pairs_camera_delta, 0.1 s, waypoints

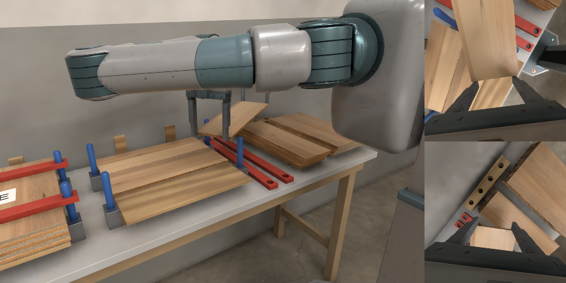R 182 -176 1254, 4 90 43, 89 16 -42, 96. L -8 -22 909, 2 94 35, 89 14 -43, 97. Base. Camera 524, -2 -92 -39

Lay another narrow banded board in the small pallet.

R: position x=-20 y=+36 z=-83 rotation rx=-2.0 ry=+10.2 rz=+5.1 grip=-1 | L: position x=-80 y=+10 z=-18 rotation rx=+2.8 ry=+10.5 rz=+4.1 grip=-1 | base forward=+0 left=+0 turn_left=+0.0
